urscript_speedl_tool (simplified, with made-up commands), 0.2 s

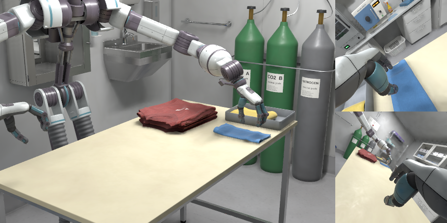R -488 580 1641, 44 87 23, 77 -50 41, 60, tips 21 18 153, 30 98 155, 6 98 155. L 385 690 2104, 2 100 -1, -80 2 59, 61, tips 21 -18 153, 29 -99 155, 6 -99 154. Base. Camera 764, 0 29 96, 100 0 0

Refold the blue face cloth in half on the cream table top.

right: speedl(in_tool([0.000, 0.000, 0.000, 0.00, 0.00, 0.00]), a=5)
right: rq_move(126)
right: set_thumb([0.000, 0.000, 0.000])
right: set_index([0.000, 0.000, 0.000])
right: set_middle([0.000, 0.000, 0.000])
left: speedl(in_tool([-0.062, 0.015, -0.082, 0.07, 0.00, 0.00]), a=5)
left: rq_move(123)
left: set_thumb([0.000, 0.000, 0.000])
left: set_index([0.000, 0.000, 0.000])
left: set_middle([0.000, 0.000, 0.000])
set_base([0.000, 0.000, 0.00])
